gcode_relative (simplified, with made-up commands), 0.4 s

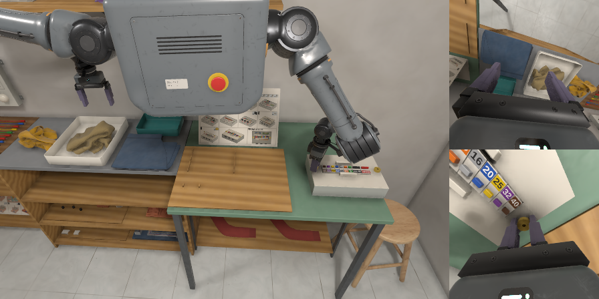R 201 -462 81, 1 0 -100, -83 56 0, 24. L 310 436 378, 0 0 -100, 0 100 0, 94. Base. Camera -668 -64 926, 77 0 -64, -2 -100 -3

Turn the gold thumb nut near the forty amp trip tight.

T1 G91 G1 X0.2 Y-0.9 Z-0.1 A0.3 B0.0 C-46.3 S0.1
